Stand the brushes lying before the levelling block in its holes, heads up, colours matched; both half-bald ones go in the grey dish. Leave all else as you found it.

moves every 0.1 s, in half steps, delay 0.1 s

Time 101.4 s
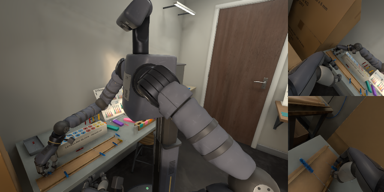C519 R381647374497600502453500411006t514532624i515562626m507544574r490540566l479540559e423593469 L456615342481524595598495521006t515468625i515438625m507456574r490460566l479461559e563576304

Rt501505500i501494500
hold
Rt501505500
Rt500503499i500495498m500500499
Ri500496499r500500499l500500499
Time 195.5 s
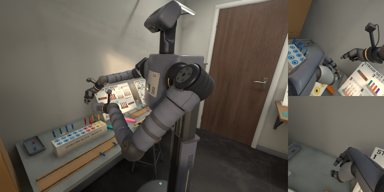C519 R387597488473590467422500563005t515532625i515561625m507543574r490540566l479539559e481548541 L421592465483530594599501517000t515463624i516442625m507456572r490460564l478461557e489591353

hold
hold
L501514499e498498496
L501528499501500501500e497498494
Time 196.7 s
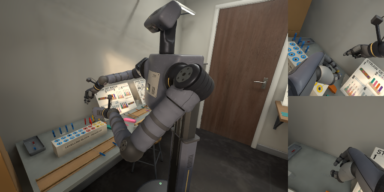C519 R387597488473590467422500563005t515532625i515561625m507543574r490540566l479539559e481548541 L420600465483529594599501517000t515463624i516442625m507456572r490460564l478461557e489591353

L501540499
L501542499
L501542501e519514512
L501538501
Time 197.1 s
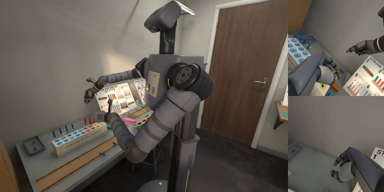C519 R387597488473590467422500563005t515532625i515561625m507543574r490540566l479539559e481548541 L421610465483529594599501517000t515463624i516442625m507456572r490460564l478461557e494595355

L500528500
L500516500
L500506500
hold
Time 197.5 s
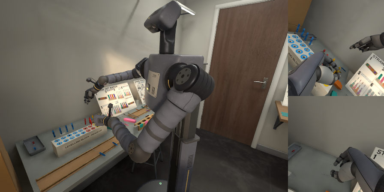C519 R387597488473590467422500563005t515532625i515561625m507543574r490540566l479539559e481548541 L421614465483529594599501517000t515463624i516442625m507456572r490460564l478461557e496597357

hold
Lt500498500i500502500
Lt500499500i500501500
Lt500501500i500499500
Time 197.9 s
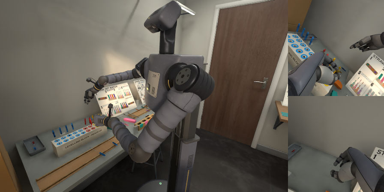C519 R387597488473590467422500563005t515532625i515561625m507543574r490540566l479539559e481548541 L421614465483529594599501517000t515464625i516442626m507456572r490460564l478461557e496597357

Lt500502500i500498500
Lt500503500i500497500
hold
Lt500502500m500500501r500500501l500500501
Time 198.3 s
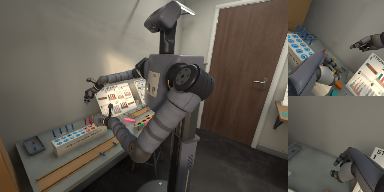C519 R387597488473590467422500563005t515532625i515561625m507543574r490540566l479539559e481548541 L421614465483529594599501517004t515467625i516439626m507456572r490460564l478461557e496597357

Lt500502500m500500502r500500502
Ll500500502
hold
Ll501500501
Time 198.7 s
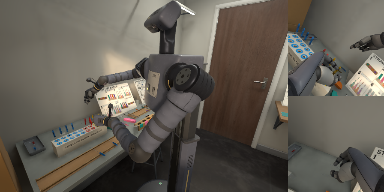C519 R387597488473590467422500563005t515532625i515561625m507543574r490540566l479539559e481548541 L421614465483529594599501517006t515468625i516439626m507456574r490460566l478461559e496597357

hold
L501496499
L505482491492498503500m499500501
L512466484482498505500
L521456484468500508500
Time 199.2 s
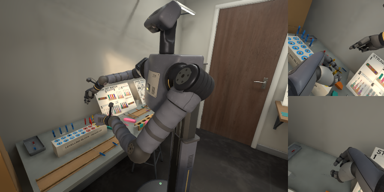C519 R387597488473590467422500563005t515532625i515561625m507543574r490540566l479539559e481548541 L422610463482534592598504518006t515468625i516439626m506456574r490460566l479461560e493594353

L528454485454502511500
L534460485442508511500e436438475
L535470483437516509500e449446487
L535478483438526505500e457452493
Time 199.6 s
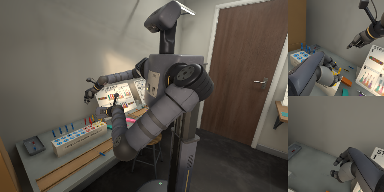C519 R387597488473590467422500563005t515532625i515561625m507543574r490540566l479539559e481548541 L428603459482565574598517508006t515468625i516438626m506456574r490460566l479461560e481583348

L532484481442534503500e454444490
L530490477448540500500e451432482
L528498474453546497500e463440481
L526504472462552497500e471446478
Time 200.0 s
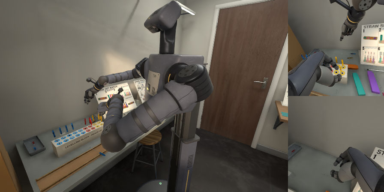C519 R387597488473590467422500563005t515532625i515561625m507543574r490540566l479539559e481548541 L436603453498589546595515474006t515468625i516438626m506456574r490460566l479461560e472571344

L526508472467556497500e481458476
L523512472474558498500e482458478
L521514475480558498500e488468481
L518514475484554499500e494482483
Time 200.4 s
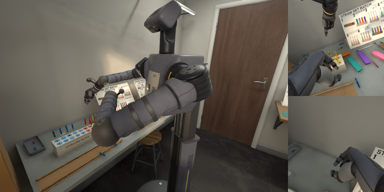C519 R387597488473590467422500563005t515532625i515561625m507543574r490540566l479539559e481548541 L442605447514596524576505435006t515468625i516438626m506456574r490460566l479461560e469563340

L516514477490552502500
L515516478492548503500
L515514481494544503500
L515514484496542504500
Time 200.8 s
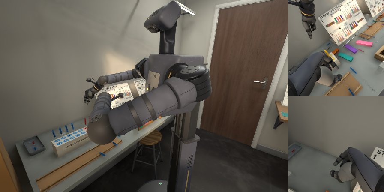C519 R387597488473590467422500563005t515532625i515561625m507543574r490540566l479539559e481548541 L445609441518598510546501411006t515468625i516438626m506456574r490460566l479461560e468559337

L512514484497540506500
L512514484499542507500
L514516483500546508500
L515518481500548511500
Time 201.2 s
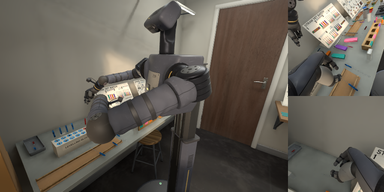C519 R387597488473590467422500563005t515532625i515561625m507543574r490540566l479539559e481548541 L448612438516599505519502402006t515468625i516438626m506456574r490460566l479461560e468559337

L516520480500550514500
L516522480502554516500
L516524480503556517500
L518526478506558520500
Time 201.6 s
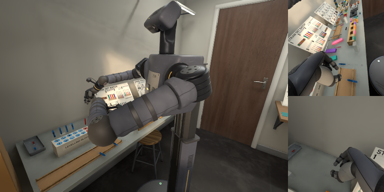C519 R387597488473590467422500563005t515532625i515561625m507543574r490540566l479539559e481548541 L451617433503600502475503403006t515468625i516438626m506456574r490460566l479461560e469561337

L516528477506558522500e507510496
L516530480508554524500e507508496
L514530483508548521500
L512532487507534515500
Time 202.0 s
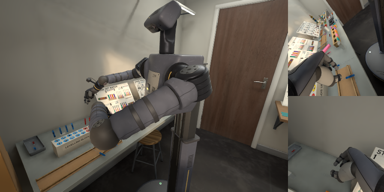C519 R387597488473590467422500563005t515532625i515561625m507543574r490540566l479539559e481548541 L454623430491599508444501417006t515468625i516438626m506456574r490460566l479461560e471564336

L508528491505520510500
L504518496503510506500
hold
hold
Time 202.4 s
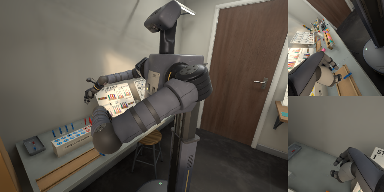C519 R387597488473590467422500563005t515532625i515561625m507543574r490540566l479539559e481548541 L454627429487598512436501423006t515468625i516438626m506456574r490460566l479461560e472566335

hold
L500528500
L499556501
L500568500499498499500
L500564500
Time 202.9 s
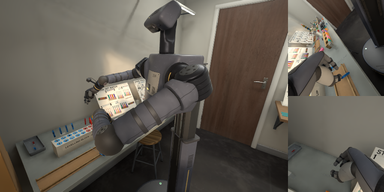C519 R387597488473590467422500563005t515532625i515561625m507543574r490540566l479539559e481548541 L454636429487599511436501423006t515468625i516438626m506456574r490460566l479461560e474571337

L501554501e509520514
L501542501
L500528500
L500518500
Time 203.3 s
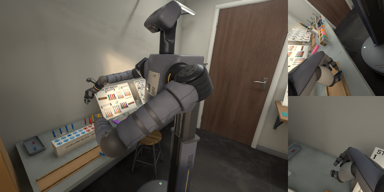C519 R387597488473590467422500563005t515532625i515561625m507543574r490540566l479539559e481548541 L454645429487599511436500423006t515468625i516438626m506456574r490460566l479461560e476575340

hold
hold
hold
Lt500494500i500506500
hold
